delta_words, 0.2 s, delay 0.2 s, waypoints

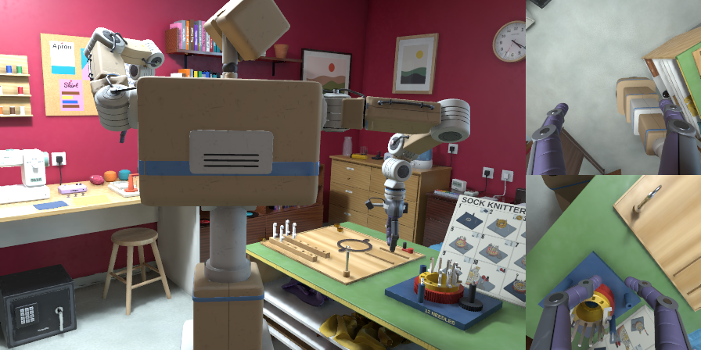R 409 453 1279, 1 100 1, 12 -1 99, 32, tips 0 -25 146, 0 24 147. L -416 175 1523, 0 100 0, 99 0 12, 126, tips 0 75 146, 0 -74 147. Base. Camera 1380, 0 19 98, 100 -2 0

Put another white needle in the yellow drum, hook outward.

R left 42 down 2 away 44 ccw 5 tipleft 1 close 1t500500500i500501500 L right 0 tipaway 0 B499500500
